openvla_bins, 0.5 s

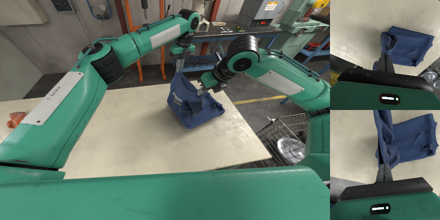R 159 -77 489, -24 35 90, 90 -27 35, 2. L 76 -218 597, -7 67 74, 90 -27 34, 3. Base. Head -3 52. Camera 1468, 0 -62 -79

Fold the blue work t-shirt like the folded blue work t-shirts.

129 131 127 128 128 128 0 128 128 128 128 128 128 0 128 128 128 128 128
